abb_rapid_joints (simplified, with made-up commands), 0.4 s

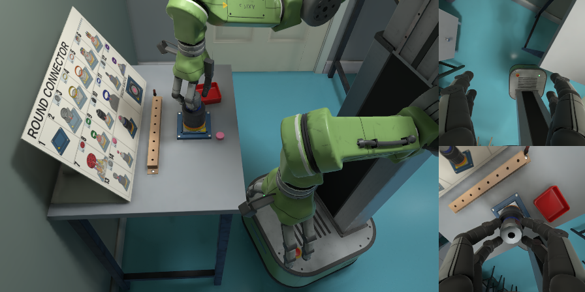R joints -1 -40 86 59 130 134 -89, 424 -190 120, 0 0 -100, -77 -64 0, 34, tips 19 -25 146, 18 25 147, -18 25 146, -18 -25 146. L joints 1 -42 85 71 118 150 -152, 404 201 154, 0 0 -100, 0 -100 0, 126, tips 18 74 147, 18 -74 147, -18 -74 147, -18 74 147. Torso joints 736. Base. Camera 627 383 749, -26 -52 -81, -92 40 4
T_ROB_R: MoveAbsJ [-1.2,-39.7,86.4,59.1,130.2,134.2,-88.7], v10, fine, tool0;
T_ROB_R: g_MoveTo 33.6;
T_ROB_R: Set_thumb [18.5,-24.9,146.4];
T_ROB_R: Set_index [18.4,24.6,146.8];
T_ROB_R: Set_middle [-18.4,24.9,146.3];
T_ROB_R: Set_ring [-18.4,-24.6,146.4];
T_ROB_L: MoveAbsJ [0.6,-41.9,84.7,70.6,118.3,149.9,-152.3], v10, fine, tool0;
T_ROB_L: g_MoveTo 126.1;
T_ROB_L: Set_thumb [18.4,74.0,146.6];
T_ROB_L: Set_index [18.4,-74.1,146.5];
T_ROB_L: Set_middle [-18.4,-74.1,146.5];
T_ROB_L: Set_ring [-18.4,74.1,146.5];
Set_torso [735.8];
Set_base [0.0,0.0,0.0];

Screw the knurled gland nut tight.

T_ROB_R: MoveAbsJ [-1.4,-41.3,89.8,55.9,131.7,131.8,-135.6], v40, fine, tool0;
T_ROB_R: g_MoveTo 33.7;
T_ROB_R: Set_index [18.4,24.8,146.9];
T_ROB_R: Set_middle [-18.4,24.7,147.1];
T_ROB_R: Set_ring [-18.4,-24.7,146.3];
T_ROB_L: MoveAbsJ [0.6,-42.2,85.3,70.2,118.7,149.4,-151.9], v10, fine, tool0;
Set_base [-0.1,0.0,0.0];
